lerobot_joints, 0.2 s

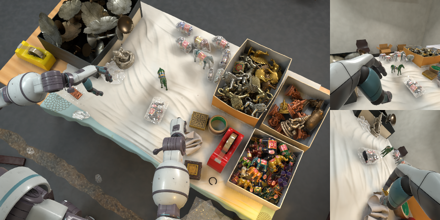R joints 43 70 -37 105 53 -39 -7, 685 -461 73, 22 -24 -94, 81 58 4, 9, tips 21 37 153, 24 79 155, 9 54 93. L joints 55 28 -43 124 21 -74 69, 657 -49 224, 14 -51 -85, -99 -3 -14, 55, tips 21 -20 153, 30 -95 155, 6 -96 154. Torso joints 480. Camera 199 -725 1680, 31 23 -92, 52 -86 -4
{"right_j1.pos": 42.8, "right_j2.pos": 69.9, "right_j3.pos": -36.7, "right_j4.pos": 104.7, "right_j5.pos": 53.2, "right_j6.pos": -38.9, "right_j7.pos": -7.4, "right_grip.pos": 8, "right_thumb_x.pos": 21.4, "right_thumb_y.pos": 37.0, "right_thumb_z.pos": 152.9, "right_index_x.pos": 23.5, "right_index_y.pos": 78.7, "right_index_z.pos": 154.6, "right_middle_x.pos": 8.6, "right_middle_y.pos": 54.4, "right_middle_z.pos": 92.9, "left_j1.pos": 54.5, "left_j2.pos": 27.8, "left_j3.pos": -43.1, "left_j4.pos": 124.2, "left_j5.pos": 21.2, "left_j6.pos": -74.4, "left_j7.pos": 69.2, "left_grip.pos": 46, "left_thumb_x.pos": 20.9, "left_thumb_y.pos": -20.4, "left_thumb_z.pos": 152.8, "left_index_x.pos": 29.8, "left_index_y.pos": -95.3, "left_index_z.pos": 154.6, "left_middle_x.pos": 5.9, "left_middle_y.pos": -95.7, "left_middle_z.pos": 154.3, "t1.pos": 479.5}

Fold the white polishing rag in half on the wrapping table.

{"right_j1.pos": 45.7, "right_j2.pos": 67.9, "right_j3.pos": -39.8, "right_j4.pos": 103.2, "right_j5.pos": 55.2, "right_j6.pos": -40.7, "right_j7.pos": -16.9, "right_grip.pos": 8, "right_thumb_x.pos": 21.2, "right_thumb_y.pos": 36.3, "right_thumb_z.pos": 152.9, "right_index_x.pos": 23.2, "right_index_y.pos": 79.5, "right_index_z.pos": 154.5, "right_middle_x.pos": 8.6, "right_middle_y.pos": 54.4, "right_middle_z.pos": 92.7, "left_j1.pos": 54.5, "left_j2.pos": 27.8, "left_j3.pos": -43.1, "left_j4.pos": 124.2, "left_j5.pos": 21.3, "left_j6.pos": -74.3, "left_j7.pos": 69.2, "left_grip.pos": 46, "left_thumb_x.pos": 21.0, "left_thumb_y.pos": -20.4, "left_thumb_z.pos": 152.8, "left_index_x.pos": 29.7, "left_index_y.pos": -94.9, "left_index_z.pos": 154.6, "left_middle_x.pos": 5.9, "left_middle_y.pos": -95.7, "left_middle_z.pos": 154.2, "t1.pos": 479.5}
